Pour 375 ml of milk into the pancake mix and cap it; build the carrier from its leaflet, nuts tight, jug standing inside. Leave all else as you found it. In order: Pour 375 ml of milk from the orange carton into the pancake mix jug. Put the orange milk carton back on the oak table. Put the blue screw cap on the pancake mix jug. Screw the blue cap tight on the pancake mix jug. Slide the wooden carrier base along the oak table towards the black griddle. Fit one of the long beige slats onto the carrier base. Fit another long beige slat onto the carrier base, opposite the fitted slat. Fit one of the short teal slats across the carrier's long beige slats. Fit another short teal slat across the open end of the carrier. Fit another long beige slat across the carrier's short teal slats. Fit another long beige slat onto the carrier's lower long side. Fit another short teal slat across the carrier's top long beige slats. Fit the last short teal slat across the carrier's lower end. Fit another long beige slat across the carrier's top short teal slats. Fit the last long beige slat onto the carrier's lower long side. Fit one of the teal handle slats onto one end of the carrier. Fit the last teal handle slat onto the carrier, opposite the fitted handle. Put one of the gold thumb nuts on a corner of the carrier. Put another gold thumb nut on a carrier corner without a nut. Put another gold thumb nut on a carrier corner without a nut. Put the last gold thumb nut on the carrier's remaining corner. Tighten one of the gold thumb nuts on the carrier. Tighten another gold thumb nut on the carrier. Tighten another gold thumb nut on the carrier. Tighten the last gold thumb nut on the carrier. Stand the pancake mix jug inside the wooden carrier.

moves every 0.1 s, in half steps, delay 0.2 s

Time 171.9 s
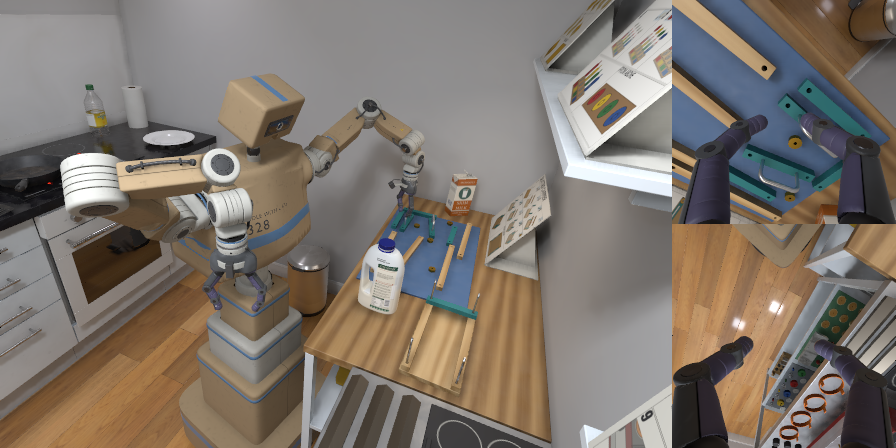C530 R460647407500600499600500504062t500460646i500539647e406576396 L582684604500600499465501594033t500525646i500476647e533589615

L500500513497480495500 B500500500
L498502527496458489500
L491504548495444488500
L483506561492440488500
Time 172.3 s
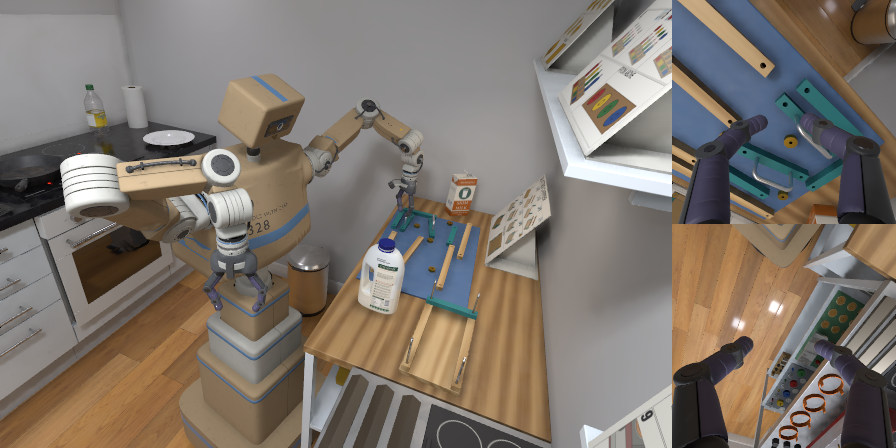C530 R460647407500600500600500504062t500460646i500539647e407576396 L582685606502600498457503590033t500525646i500476647e532590617

L480508567491440489500
L480508567491440489500
L479510569488440490500
L480510564486444491500
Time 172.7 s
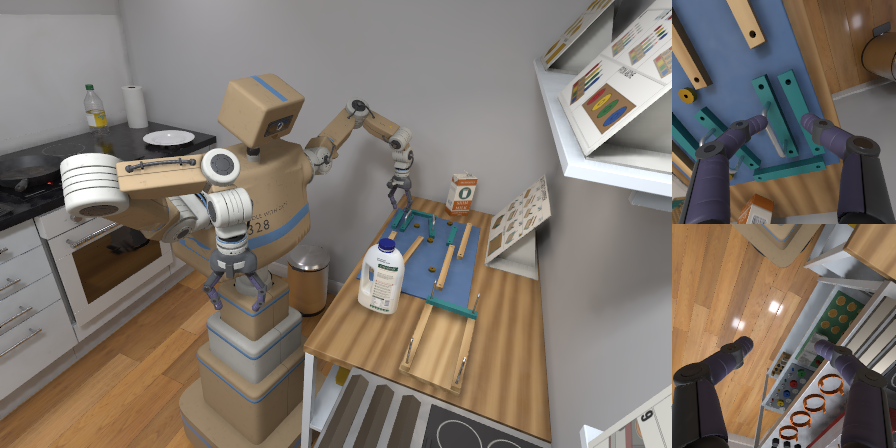C530 R459647407500600500600500504062t500460646i500539647e406576396 L580687618511599495424512564033t500525646i500476647e523593625

L485504542492464494500
L493500515497486497500
hold
hold
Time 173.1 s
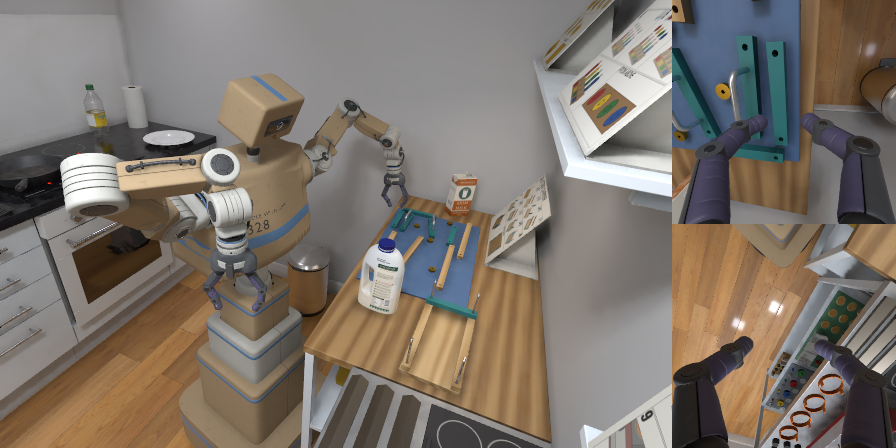C530 R459647407500600500600500504062t500460646i500539647e407576396 L577689629519598493409520535033t500525646i500476647e514595630

Lt500491500i500488500
Lt500478496i500478500
Lt500477496
Lt500483496
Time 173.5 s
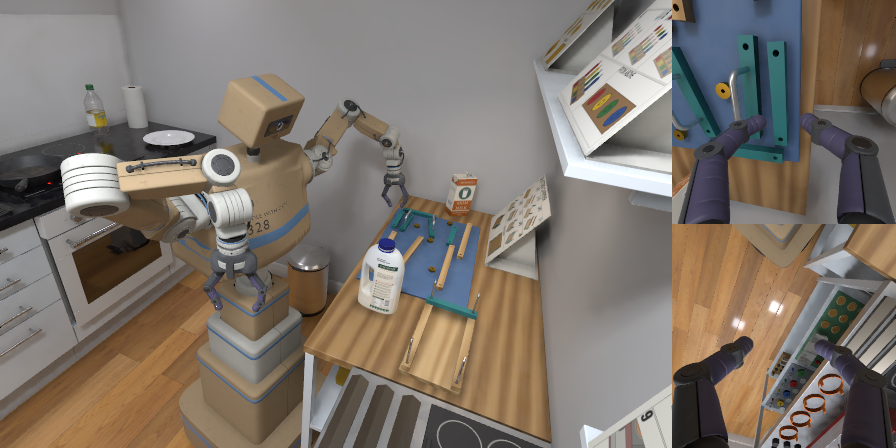C530 R460647407500600499600500504062t500460646i500539647e407576396 L577689628519598493409520535033t500521646i500471647e514595630

Li500495499
Lt500497499
hold
hold
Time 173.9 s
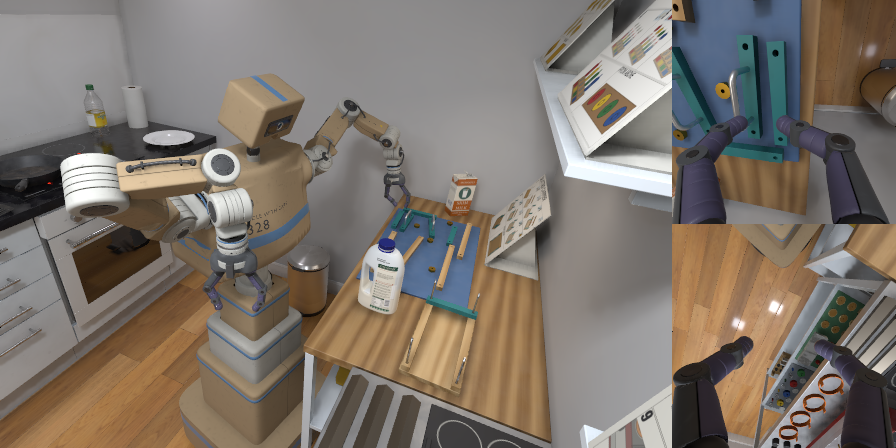C530 R460647407500600499600500504062t500460646i500539647e407576396 L577689628519598493409520535029t500500642i500454647e514595630

hold
L497528500
L499560502502500501500
L499570502
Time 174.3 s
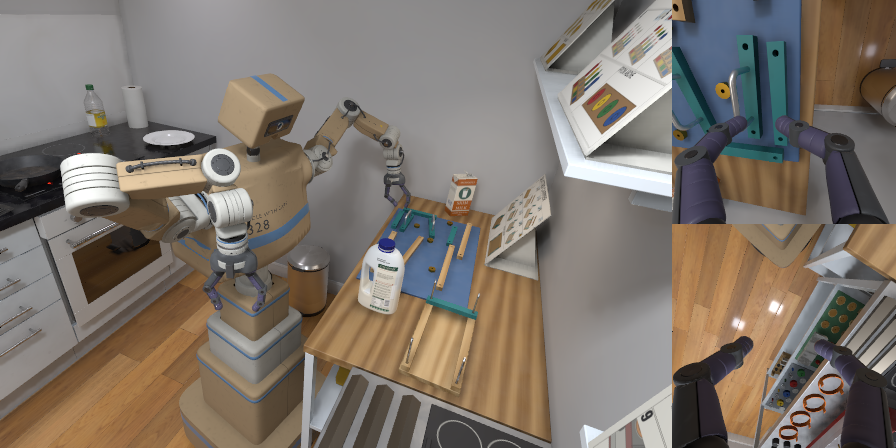C530 R460647407500600499600500504062t500460646i500539647e407576396 L577689628519598493409520535029t500500642i500454646e514595630

L497560500
L496542499
L496526499
L497510497
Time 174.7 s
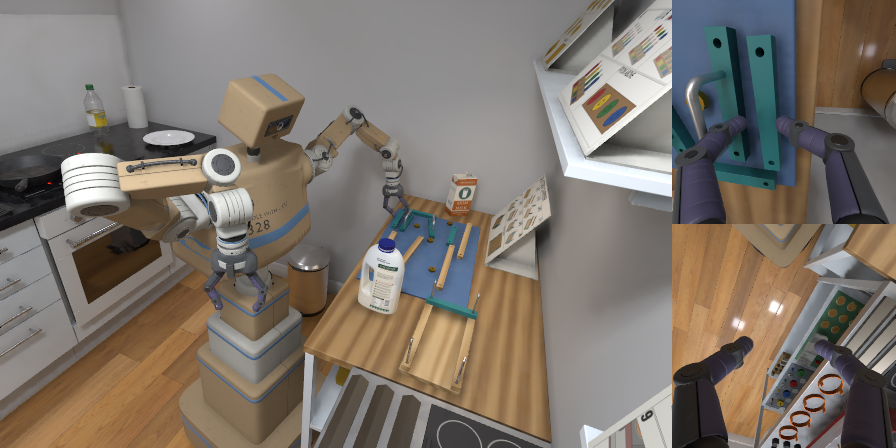C530 R460647407500600500600500504062t500460646i500539647e407576396 L577703629518598493408519535029t500500642i500454646e518601631

L498502499
hold
hold
Li500520500
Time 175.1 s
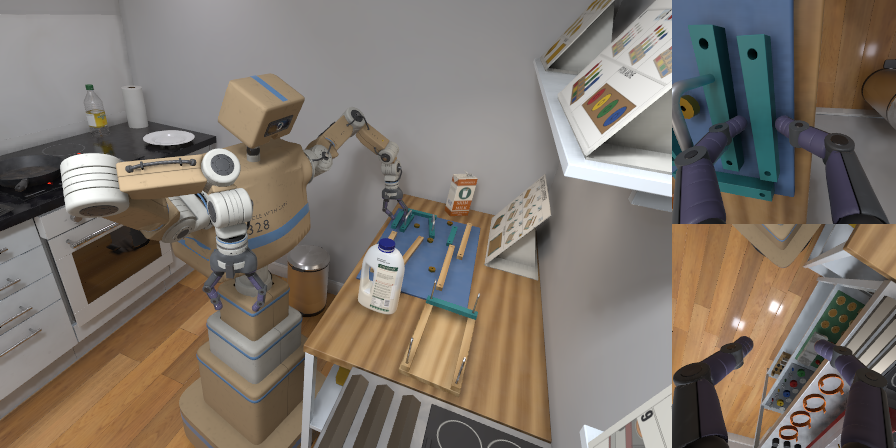C530 R460647407500600499600500504062t500460646i500539647e407576396 L577706629518598493408519535029t500499641i500454646e519603631

Lt500502500i500530502
Lt500503501i500530501
Lt500504502i500528500
Lt500502502i500532496
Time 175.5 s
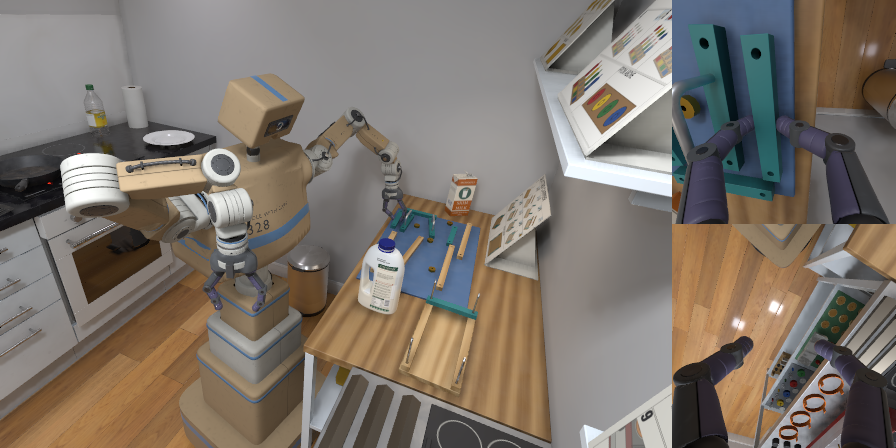C530 R460647407500600499600500504062t500460646i500539647e407576396 L578706628518598493409519535017t500501642i500468649e519603631

Lt500499501i500533493
Lt500494499
Lt500489497i500529492
Lt500484495
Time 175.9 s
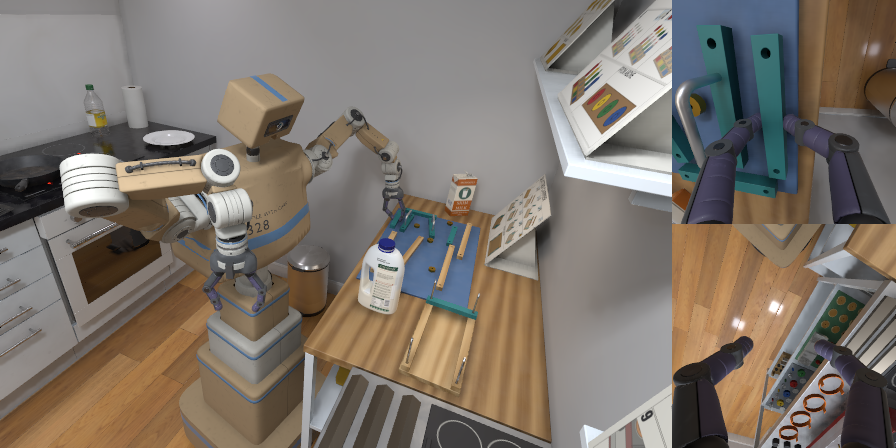C530 R459647407500600500600500504062t500460646i500539647e407576396 L578705628519598493409520535015t500506645i500474652e519603631

hold
hold
hold
L497476500500502500500
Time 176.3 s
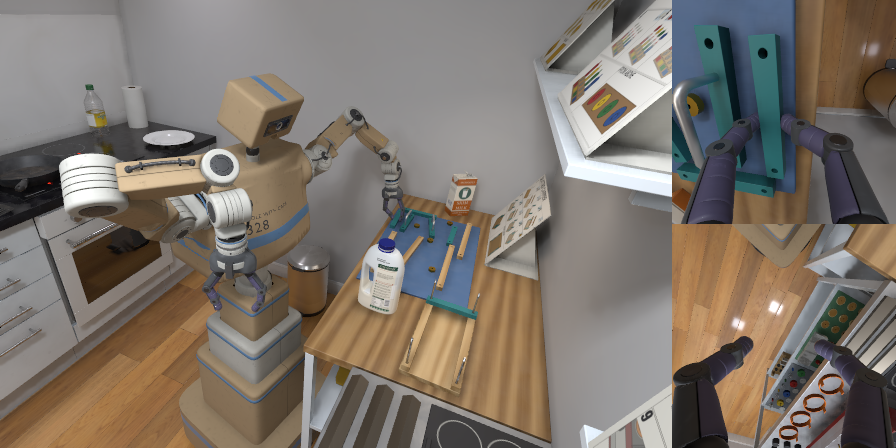C530 R459647407500600500600500504062t500460646i500539647e407576396 L577705628519598493409520535015t500503645i500472653e519603631

L498442499500506500500
L501404493500516500500
L502384478502526501500
L512392448502532501500
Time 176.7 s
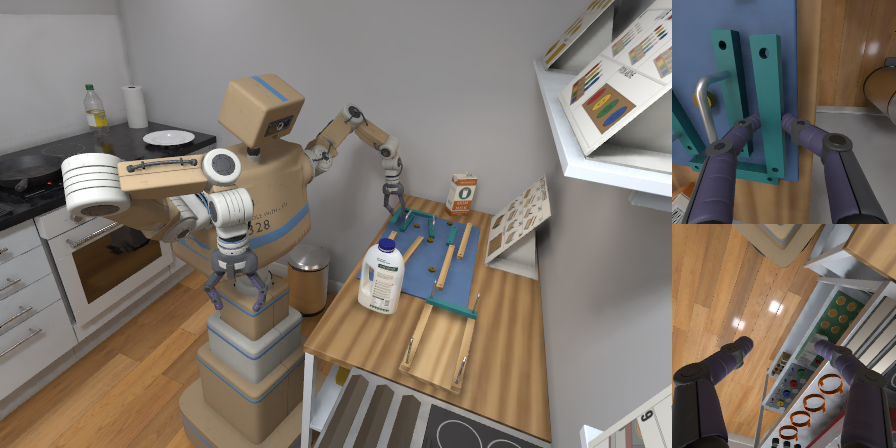C530 R460647407500600499600500504062t500460646i500539647e407576396 L578698628519598493410520538015t500504646i500472653e517600631

L525416417499534502500e524462471
L536446392499534502500
L538468380499534502500
L539480376500534500500
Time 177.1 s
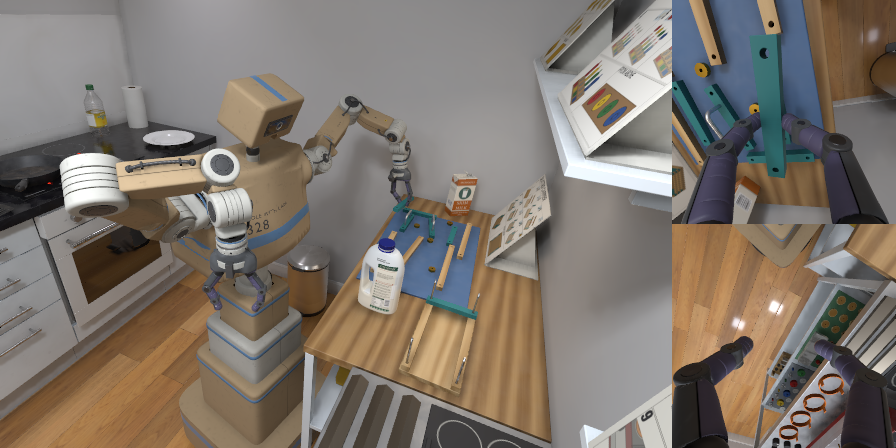C530 R459647407500600499600500504062t500460646i500539647e407576396 L582678616516598489420520557015t500504647i500472653e517590627

L539482376498534499500
L539482376498532499500e566488440
L540484374498532499500
L540484374498534499500
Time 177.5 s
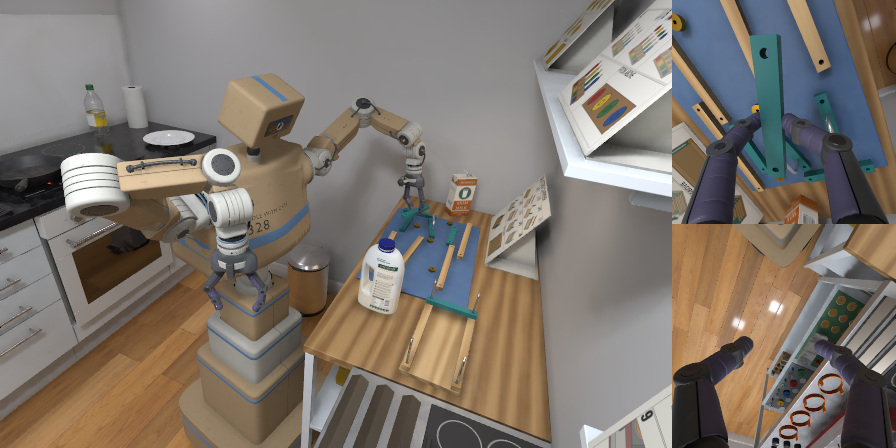C530 R460647407500600499600500504062t500460646i500539647e407576396 L590675591513598486436519575015t500504647i500472653e529590619

L540486374497534500500
L539486379497532500500
L535488386497530497500
L522490424497520497500
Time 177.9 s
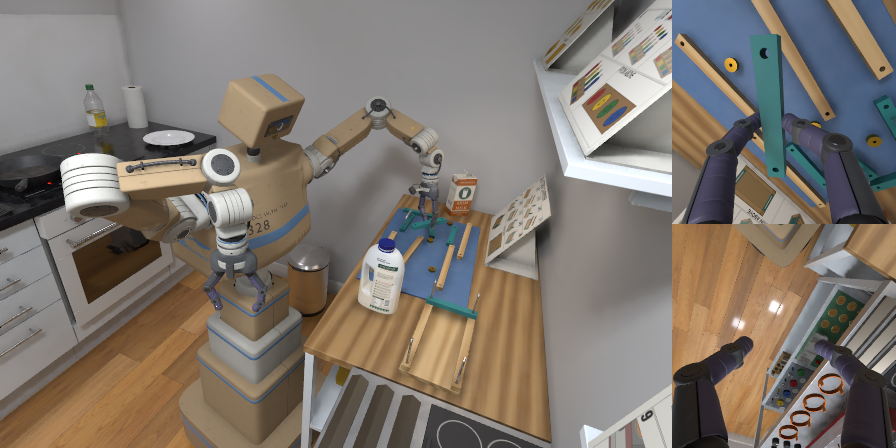C530 R460647407500600499600500504062t500460646i500539647e406576396 L599673565508598484455518587015t500504647i500473653e542585602

hold
L501494498497502497500
hold
L499496502
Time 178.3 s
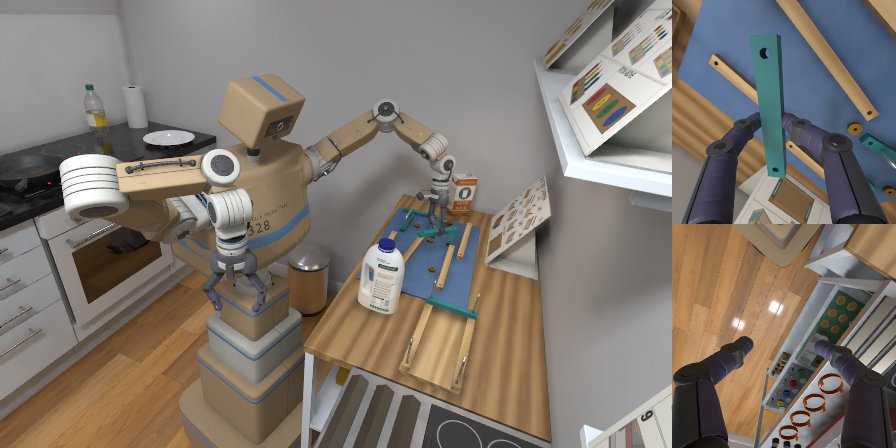C530 R460647407500600499600500504062t500460646i500539647e406576396 L603672553506598483465519592015t500504647i500473653e548584589

B500500494
B500500484
B500500472
B500499460
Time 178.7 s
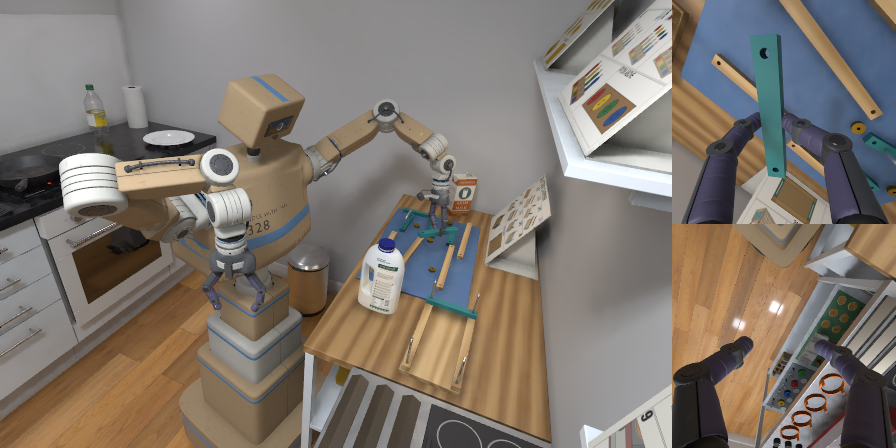C530 R458647407500600499600500503062t500460646i500539647e406576396 L603672551507598482466520592015t500504647i500473653e548584589

B500499449
B500499440
B500499431
L497496500 B500499426
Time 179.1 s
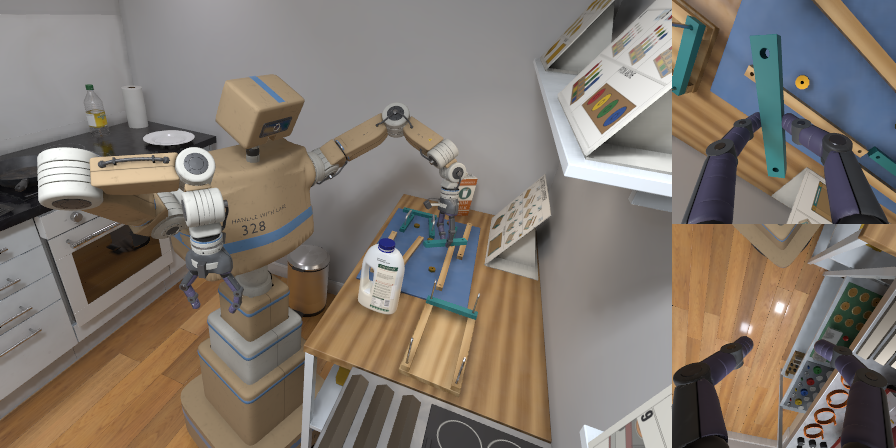C530 R445647406500600499600500490062t500460646i500539647e393576400 L607672531504598481478520596015t500504647i500473653e556584577

B500499422
B500498419
B500498418
B500499418
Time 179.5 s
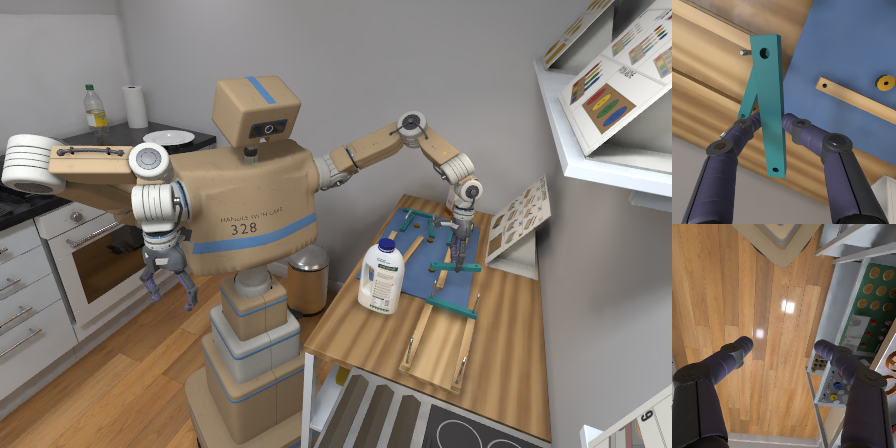C530 R422647408500600499595500469062t500460646i500539647e371576413 L606672495500598480499520598015t500504647i500473653e566584552

B500499422
B500499427
B500499434
B500499445
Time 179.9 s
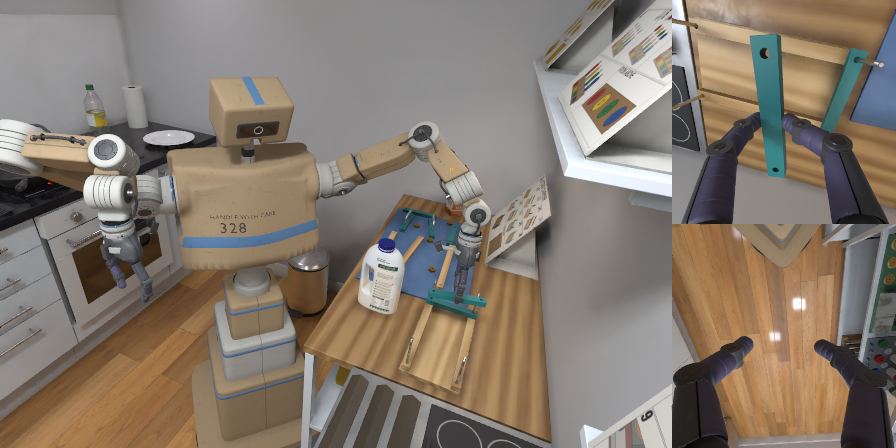C530 R398647415500600499586500449062t500460646i500539647e349576432 L598672458496598481521520596015t500504647i500473653e572584523

B500499453
B500499466
B500500477
B500500490
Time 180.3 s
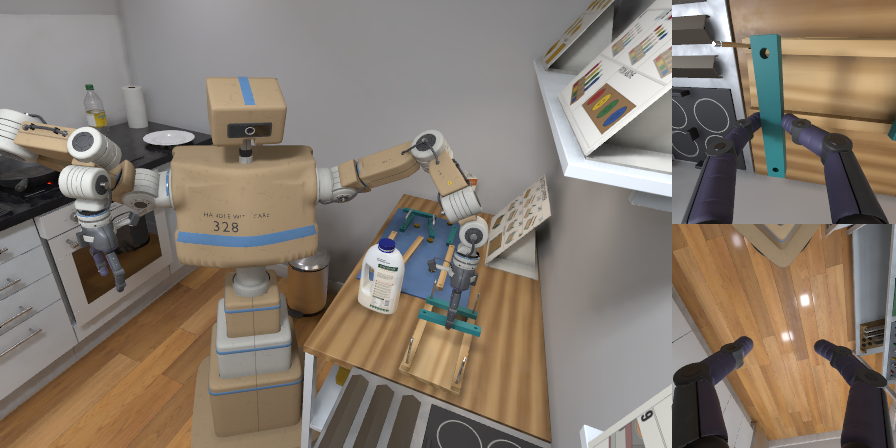C530 R383647423500600499577500436062t500460646i500539647e337576449 L587672435493598482536519591015t500504647i500473653e571584501

hold
hold
hold
L491498489 B500500500
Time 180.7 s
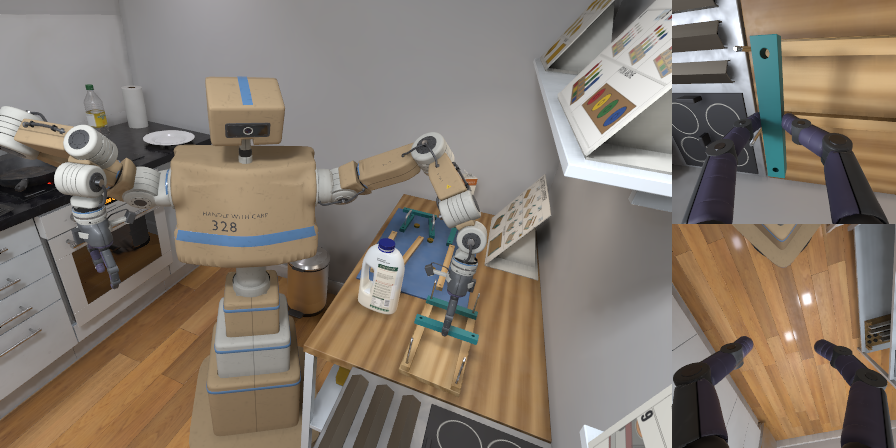C530 R381647425500600499575500434062t500460646i500539647e334576453 L585672431493598482538520590015t500504647i500473653e571584496

L484502476500502500500
L479502469503502500500
L480502471503502500500
L480502471
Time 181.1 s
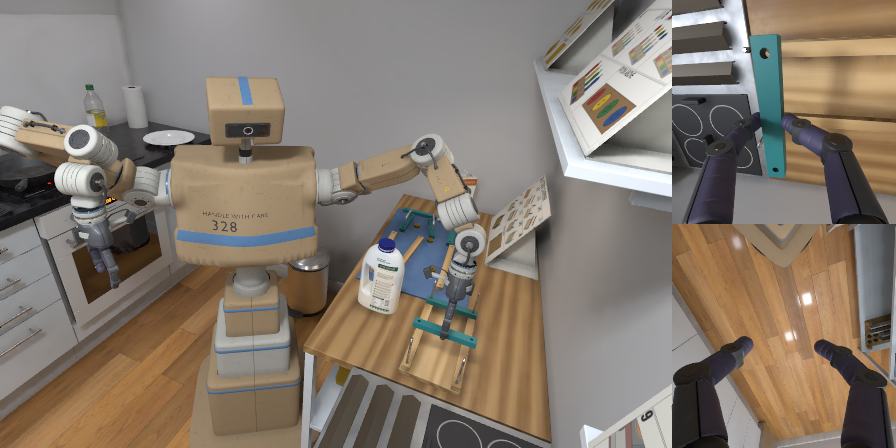C530 R381647425500600499575500434062t500460646i500539647e334576453 L583673428492598482539519590015t500504647i500473653e570585493

L481504473500502500500
L487506484
L494512495
L499514502
